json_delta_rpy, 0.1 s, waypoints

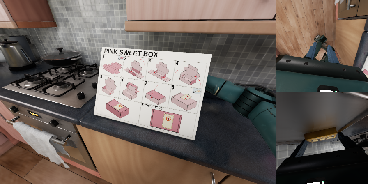R 706 -234 29, 72 19 -67, -25 97 0, 103. L 264 308 134, 0 0 -100, 64 -77 0, 36. Base. Camera 117 -17 354, 82 -16 -55, -19 -98 0

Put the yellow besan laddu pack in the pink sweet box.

{"right": {"position": {"x": 0.1, "y": -0.1, "z": 0.0}, "rotation": {"roll": 0.3, "pitch": 0.7, "yaw": 0.2}, "grip": 0.88}}
